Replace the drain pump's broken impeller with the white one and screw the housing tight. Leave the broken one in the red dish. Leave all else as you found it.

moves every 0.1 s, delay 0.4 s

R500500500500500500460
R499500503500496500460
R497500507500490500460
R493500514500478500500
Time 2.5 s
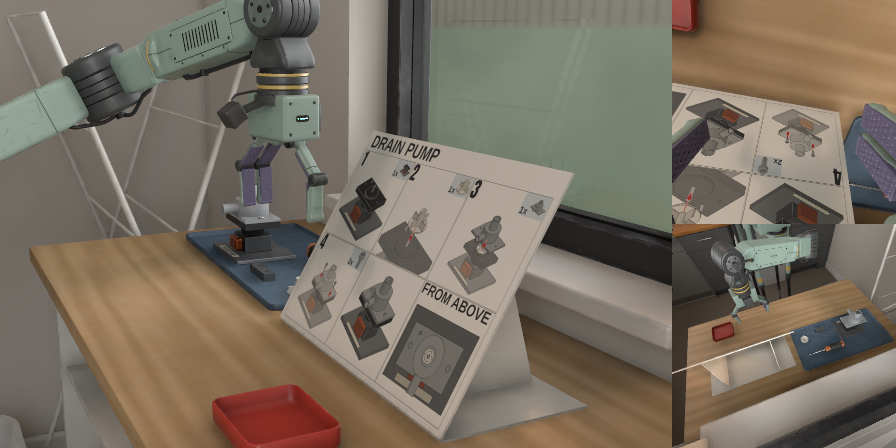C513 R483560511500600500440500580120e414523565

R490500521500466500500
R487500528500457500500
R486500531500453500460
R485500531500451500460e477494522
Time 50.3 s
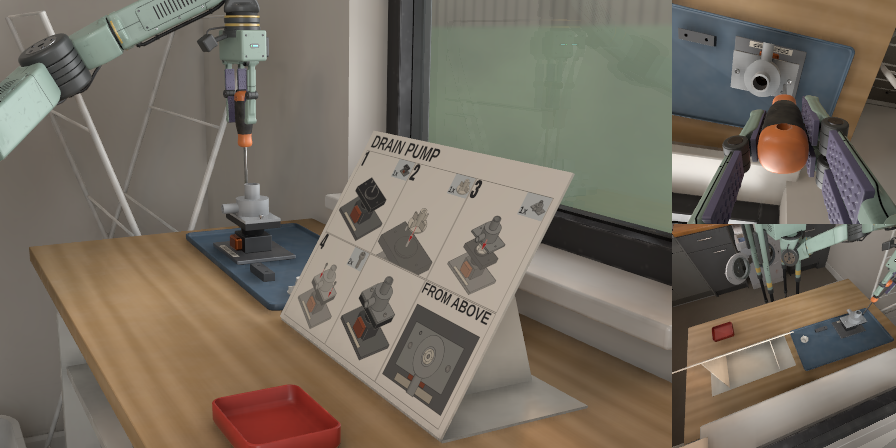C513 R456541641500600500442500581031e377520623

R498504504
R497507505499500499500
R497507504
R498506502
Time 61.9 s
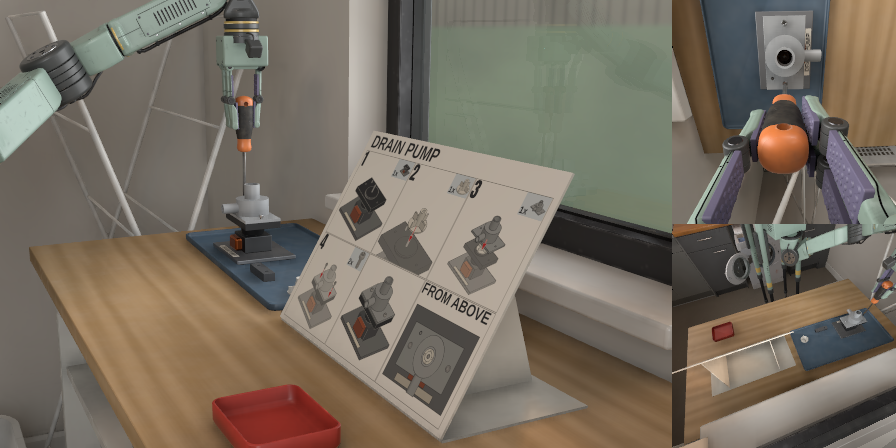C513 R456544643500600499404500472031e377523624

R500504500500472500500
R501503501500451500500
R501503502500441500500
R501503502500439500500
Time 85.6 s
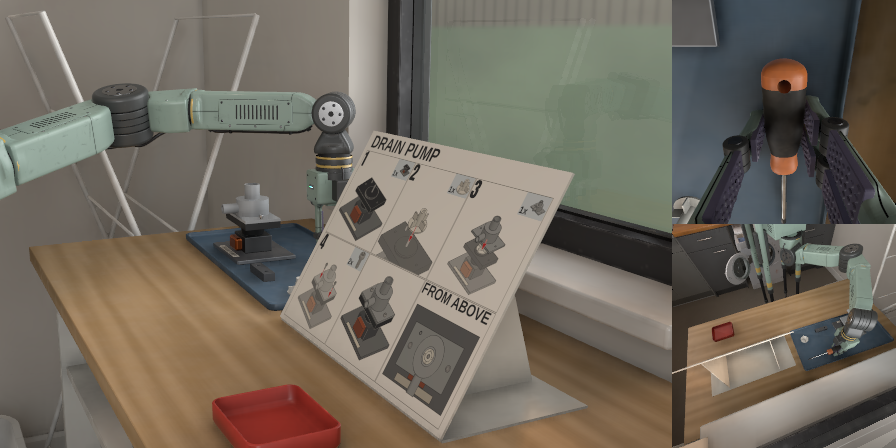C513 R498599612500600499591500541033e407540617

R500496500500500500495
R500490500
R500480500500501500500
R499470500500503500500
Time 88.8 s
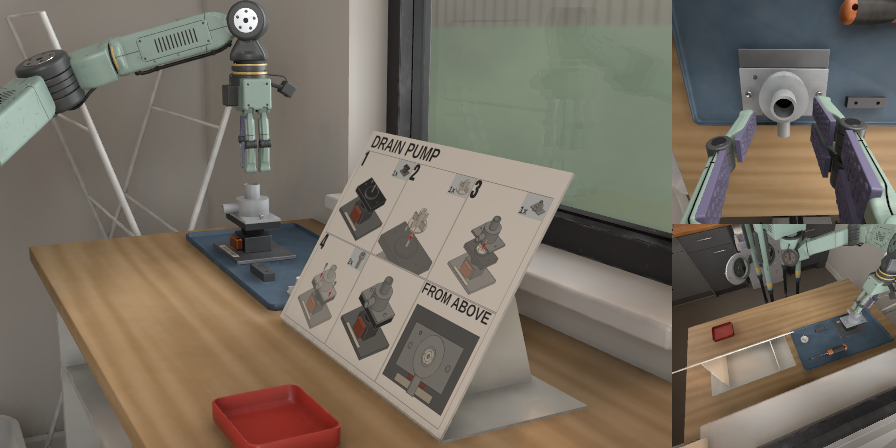C513 R460561632500600500542500409050e374527626

R500519500
R500515500
R500509500
R500505500
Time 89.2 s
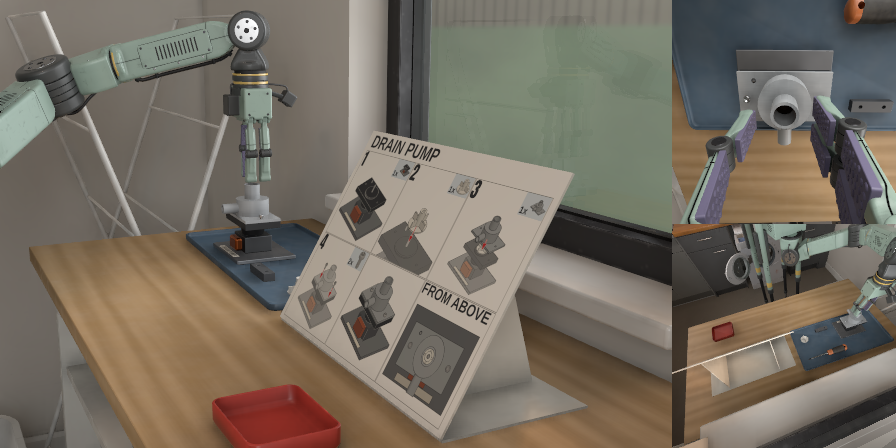C513 R460566633500600500542500409050e373529627

R500502500
hold
R500500500500500500460
R500500500500500500460
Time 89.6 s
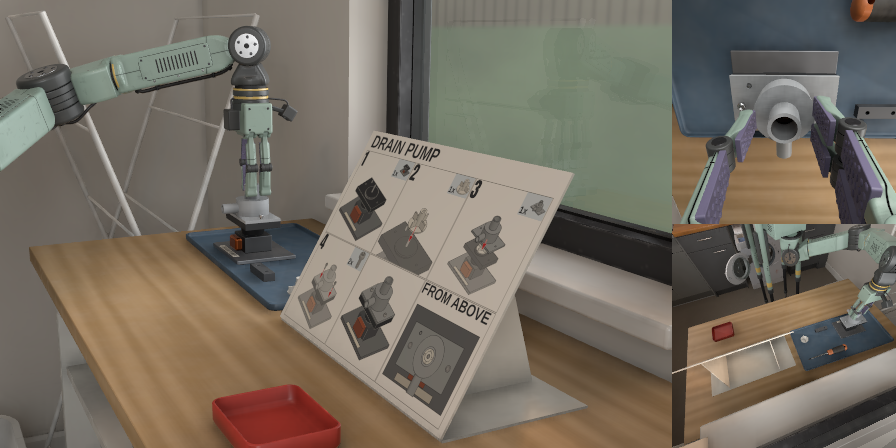C513 R460572633500600500542500409050e373532628

R500500500500500500460
R500500500500500500460
R500500500500500500464
hold
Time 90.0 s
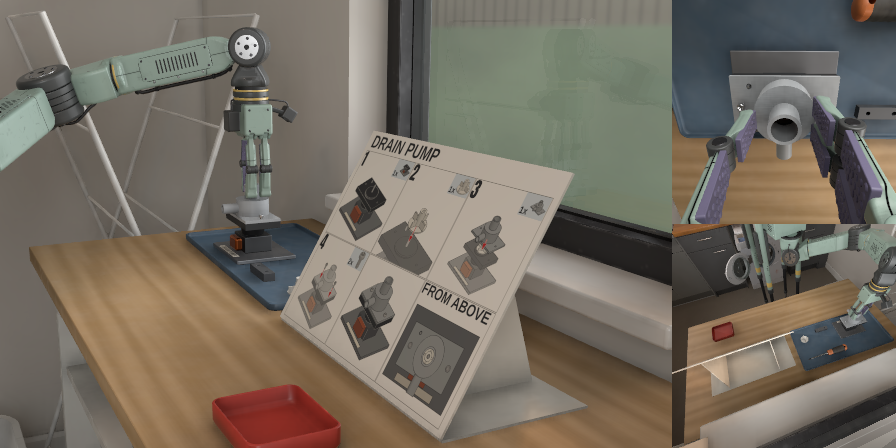C513 R460573633500600500542500409049e373533628

hold
hold
hold
R500498500
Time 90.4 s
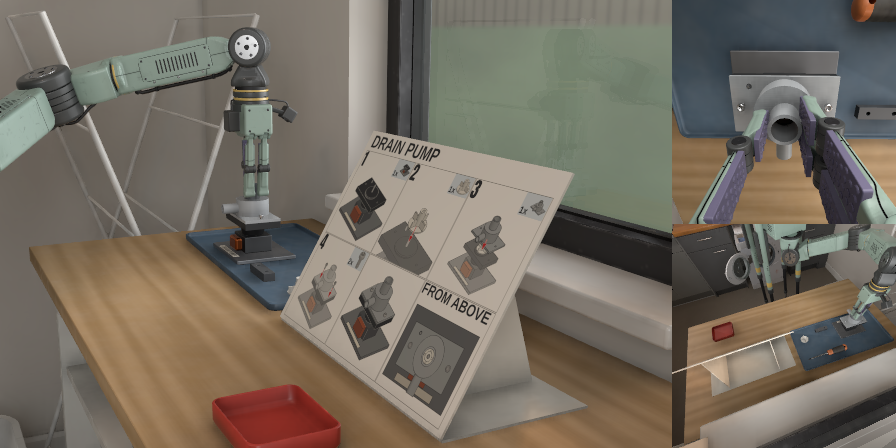C513 R460573633500600500542500409027e373533628

R500496500
R500493500
R500489500
R500482500
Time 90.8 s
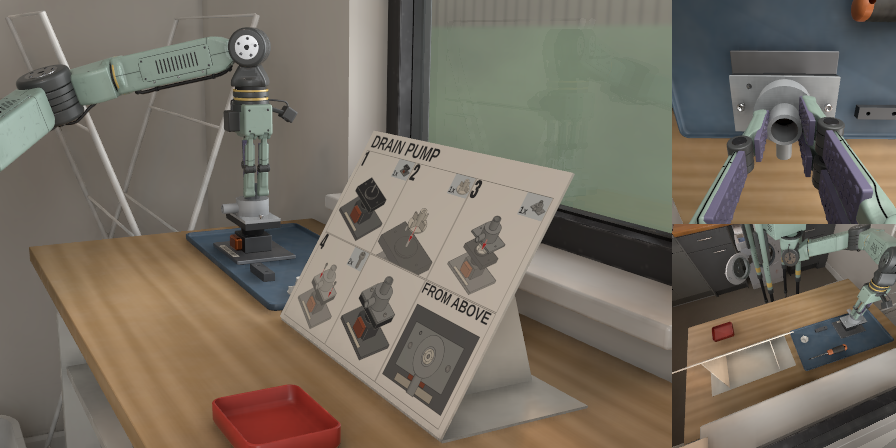C513 R460573633500600500542500409026e373533628

R500478499
R500479499
R500486500
R500493501
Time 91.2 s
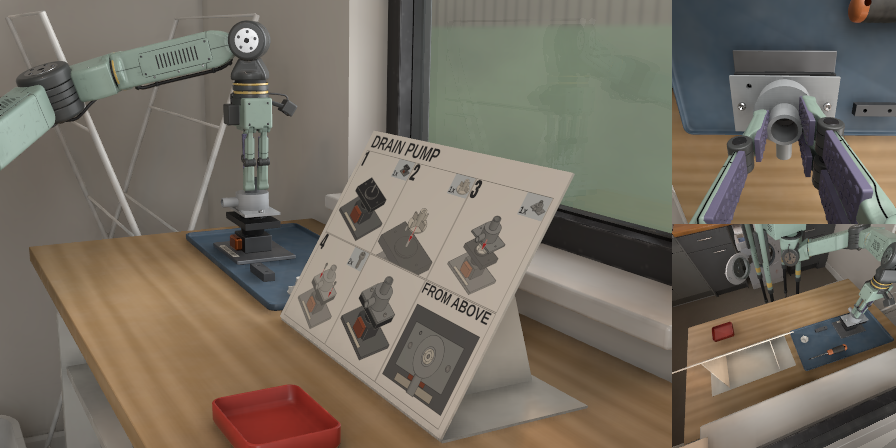C513 R460569633500600500542500409026e373531628

hold
hold
hold
R505501494
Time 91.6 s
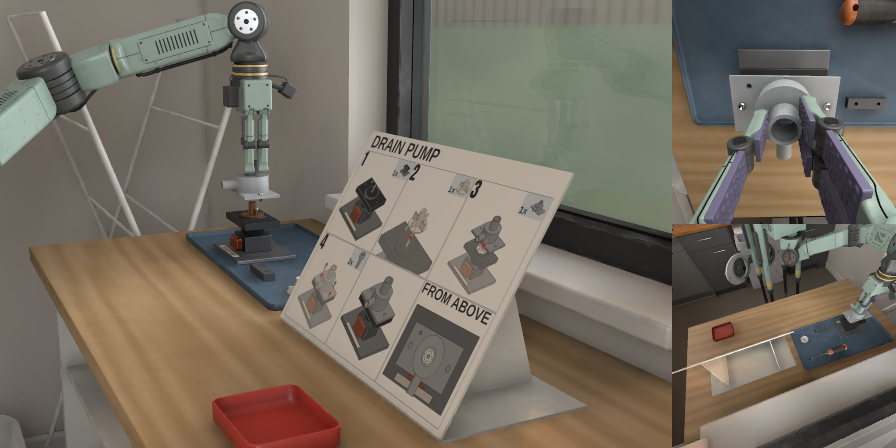C513 R460562633500600500542500409026e374527626

R512501486
R522503474
R530504464
R535505458
R536506458
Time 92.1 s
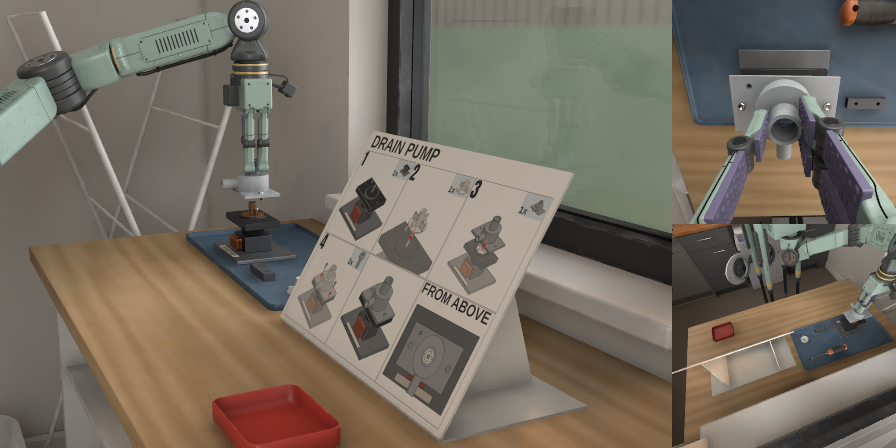C513 R461561632500600500542500409026e375527626

R532515463500499499500
R525526470
R516537481
R509543489
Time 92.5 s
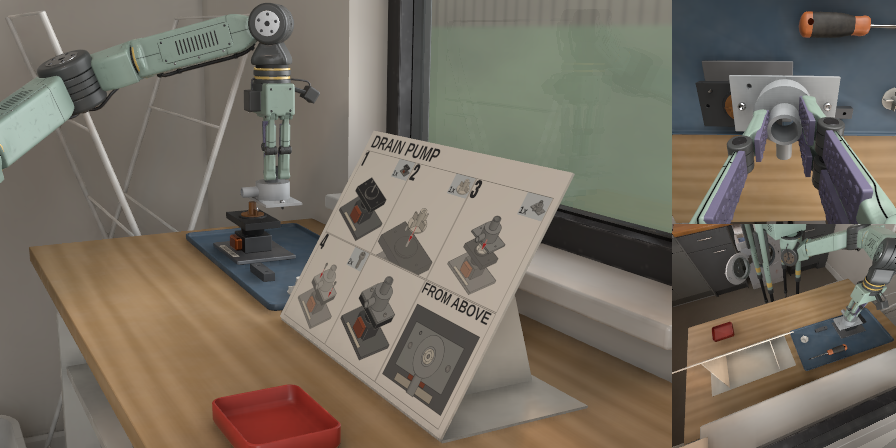C513 R473563618500600500542500409026e386526623

R503540497
R500534499
R499523500500500500500
R500515500
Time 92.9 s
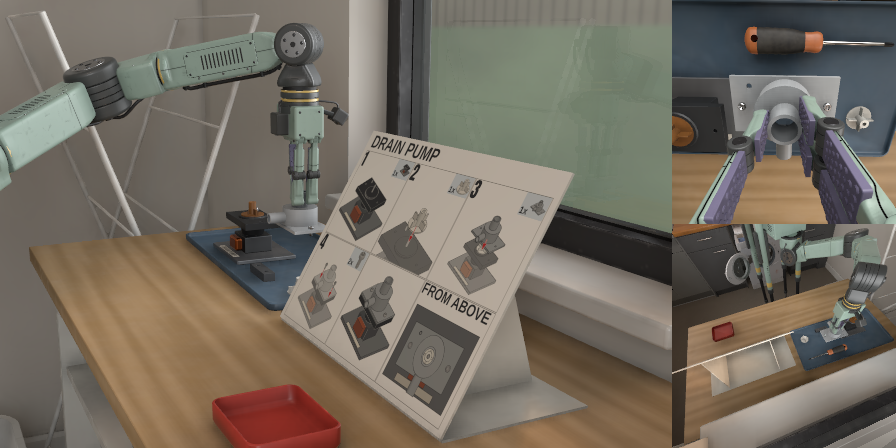C513 R484573605500600500543500410026e397530620

R500508501
R500504500
hold
R500500500
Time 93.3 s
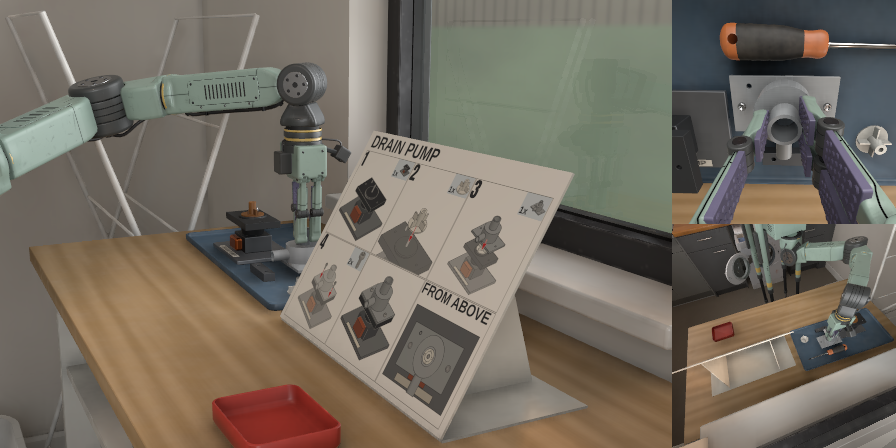C513 R485588604500600500543500410026e396537622

hold
hold
R500500500500500500524
hold
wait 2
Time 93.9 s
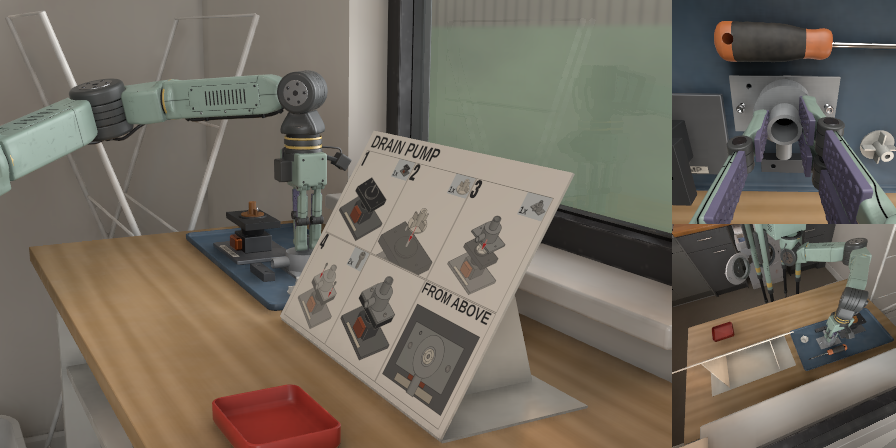C513 R485590604500600500543500409026e397538622

hold
hold
R500496500500500500490
R500488500
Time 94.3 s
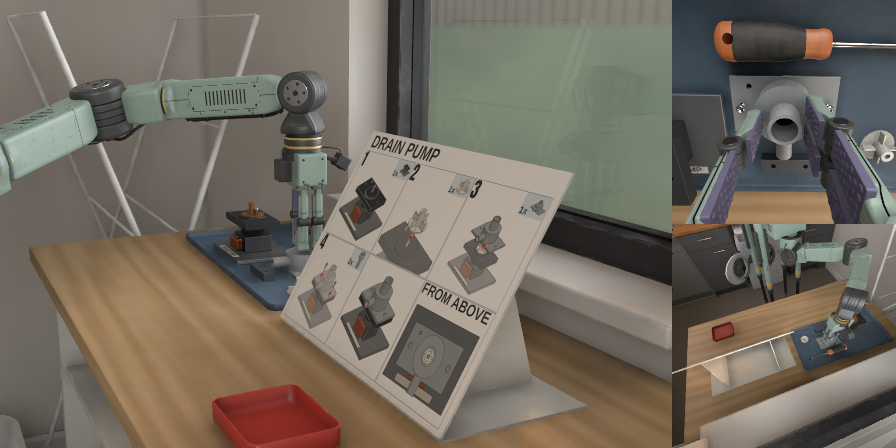C513 R485590604500600500543500409037e396538622

R498477502
R495467505
R490463512e493486499
R484461520
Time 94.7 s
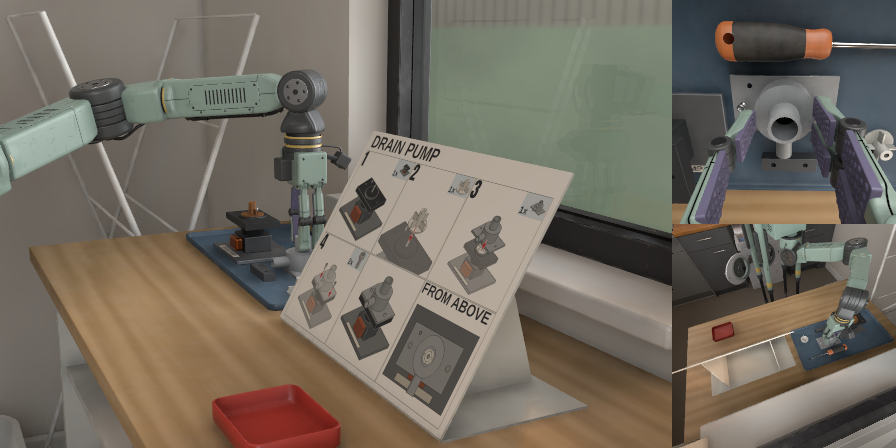C513 R485590605500600500543500409050e396538622

R478469525
R476478528500501500500
R475488530
R474495531
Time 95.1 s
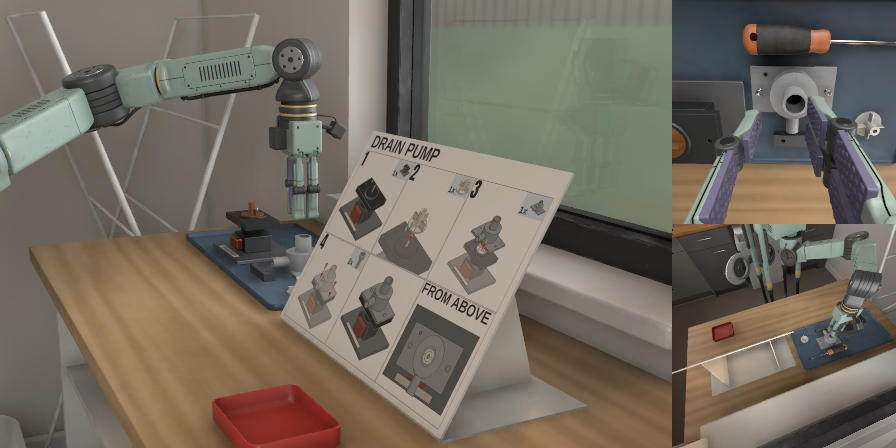C513 R482575608500600500542500409040e395532621

R473499531500500501500
R475500530
R480500524
R486500516
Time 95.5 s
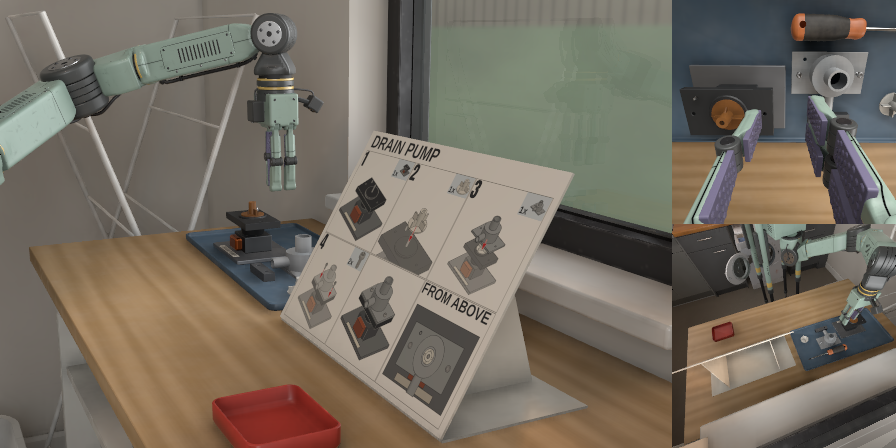C513 R471567620501600500542500409040e385528624

R492501509
R497501504
hold
hold
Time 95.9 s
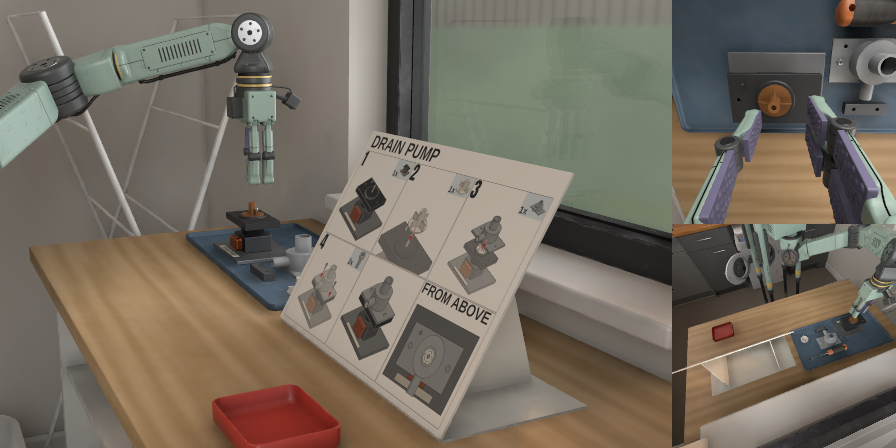C513 R461567631500600500542500409040e375529627

R500505500500500500494
R500511500
R500517500
R501520500
R500519500
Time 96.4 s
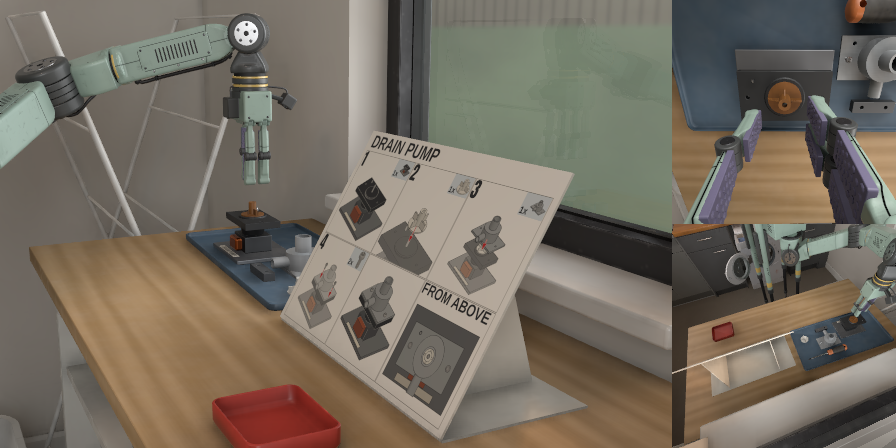C513 R460567633500600500542500409040e373529627

R500515500
R500509500
R500505500
hold
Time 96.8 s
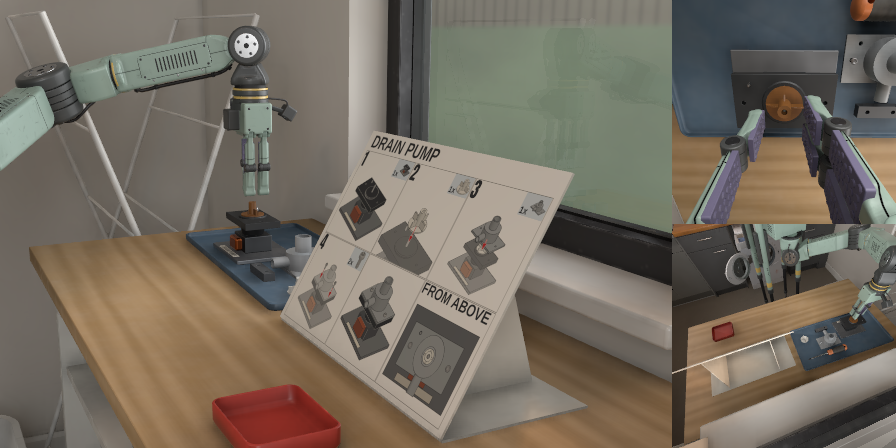C513 R460573633500600500542500409034e372532628

hold
R500500501500500500466
hold
R500500500
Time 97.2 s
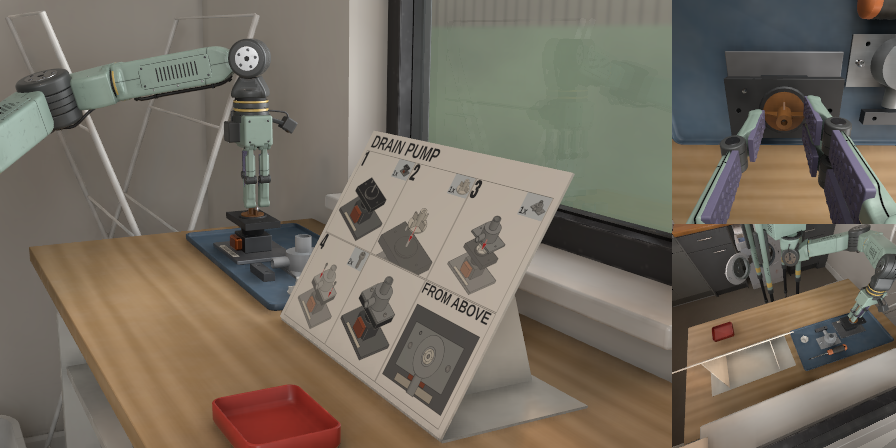C513 R460578632500600500542500409034e372534629

hold
hold
hold
hold
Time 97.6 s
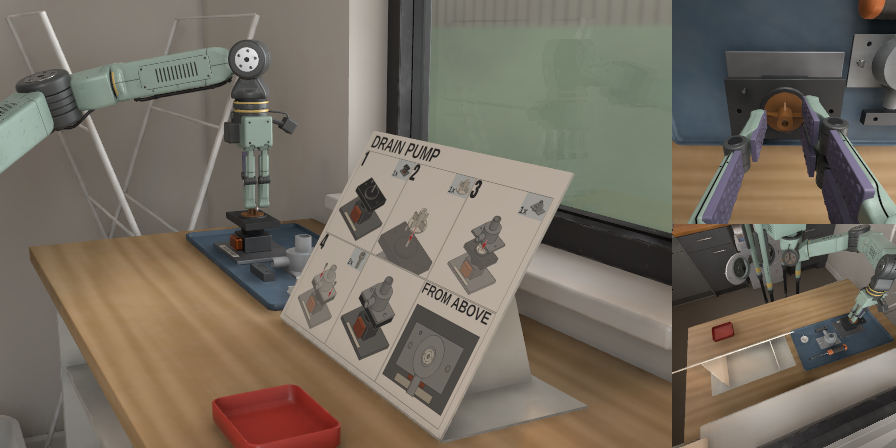C513 R460578633500600500542500409031e372535629

hold
hold
R500497500
R500493500
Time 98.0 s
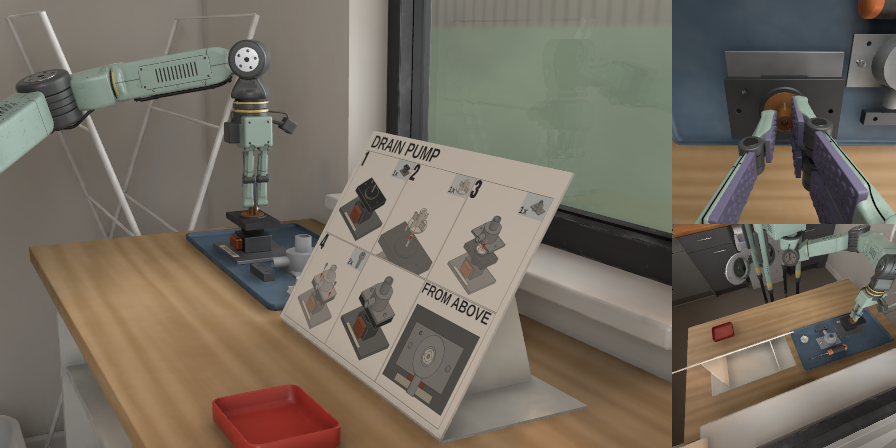C513 R460578633500600500542500409013e372535629

R500487500
R500483498
R501483486
R503486473
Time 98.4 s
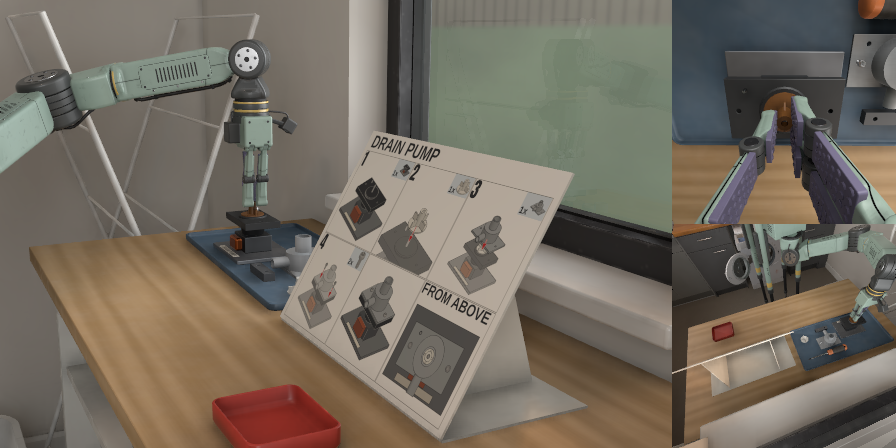C513 R460577633500600500542500409012e372534629

R505492459
R506498450
R506501446e513499497
R506502445
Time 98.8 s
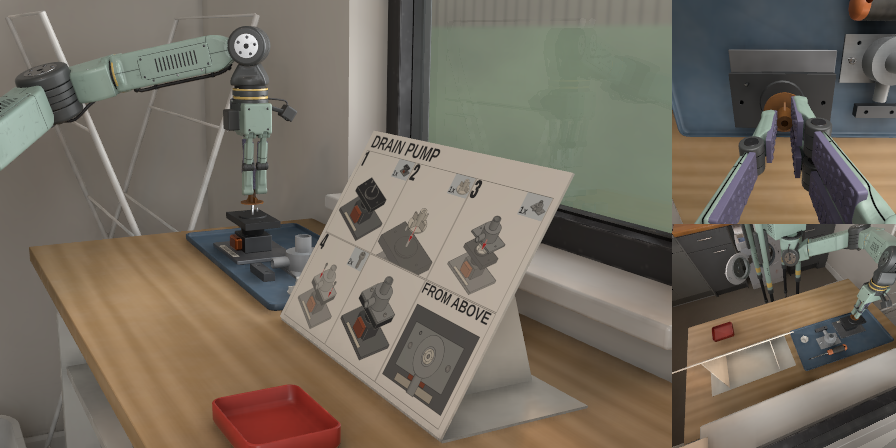C513 R460572632500600500542500409012e372531628

R507502444
R506502445
R506501445
R506501446
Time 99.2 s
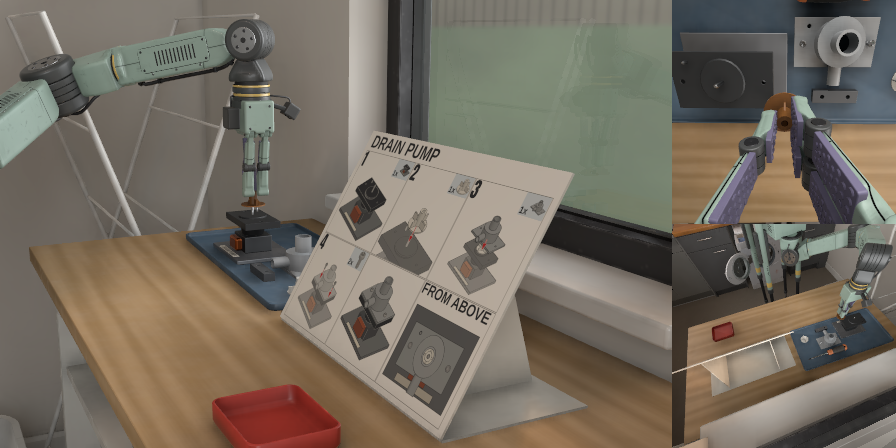C513 R463569611500600501542500409012e376529626

R506502445
R506502445
R506502445
R506502446
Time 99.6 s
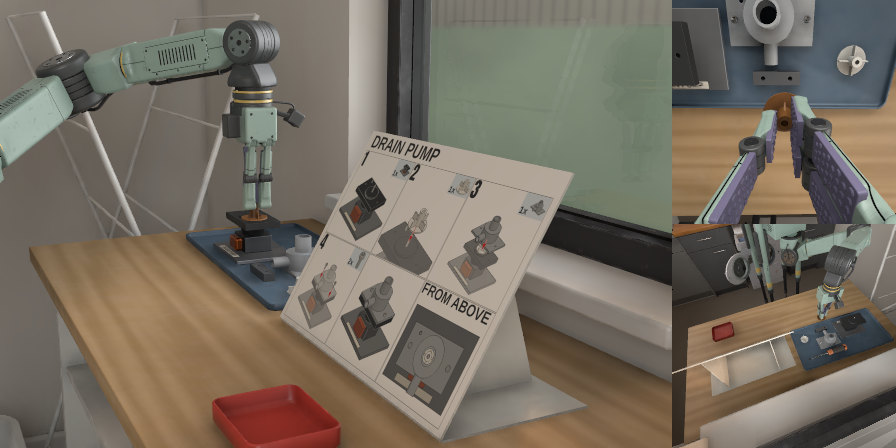C513 R466570588500600501542500409012e385526623

R507501445e535503480
R506501446e538511479
R506502445e537507475
R506502445
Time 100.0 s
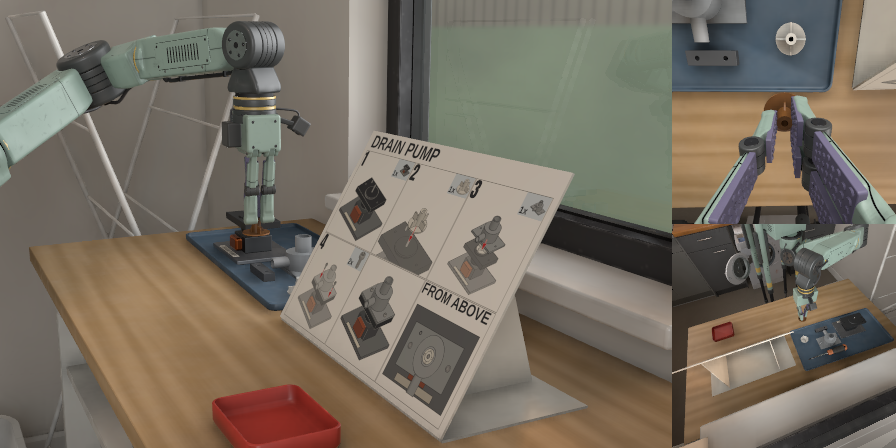C513 R468571567500600500542500409012e397522616

R506501444
R506501444
R506501446e531505464
R506502446e532514463
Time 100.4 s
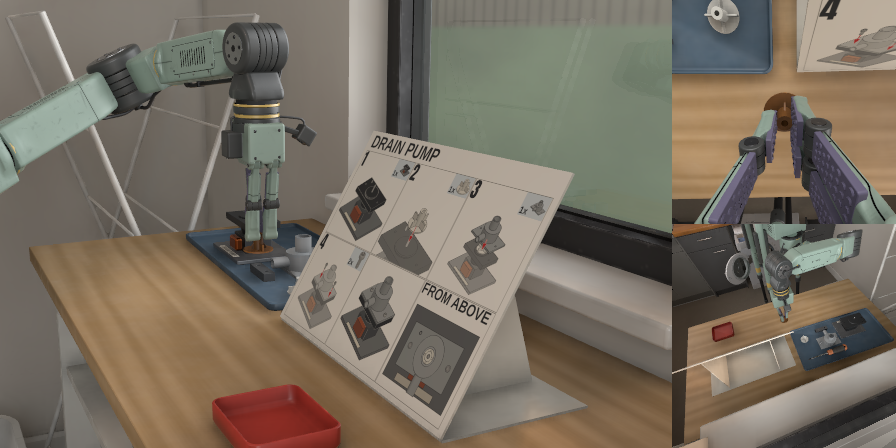C513 R472572541500600500542500409012e412524607

R506502444e530510458
R506502444e524502455
R506501445e520499454
R506502445e517501453
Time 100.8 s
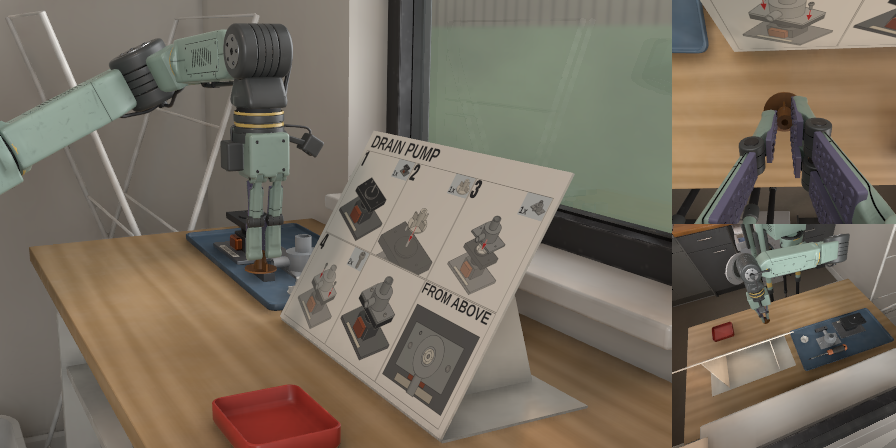C513 R475572518500600500542501409012e425522592

R507502444
R506503446
R506503446
R506505446
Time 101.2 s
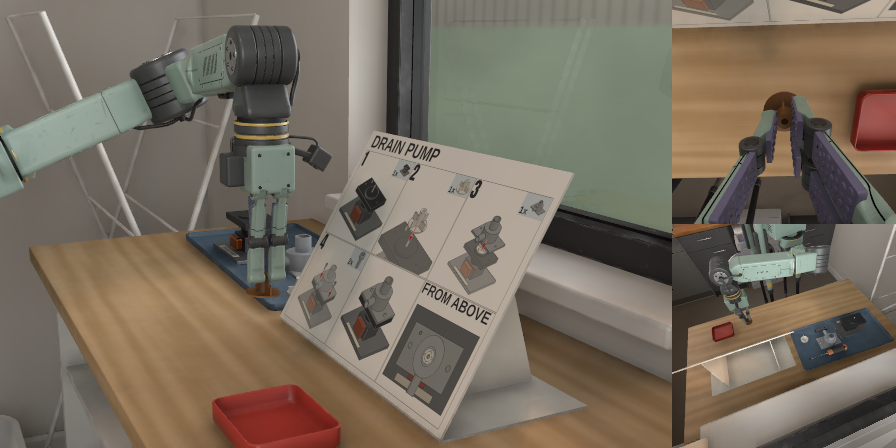C513 R477573494499600500542501409012e437525573

R506506448
R506507452
R505506464
R503504476
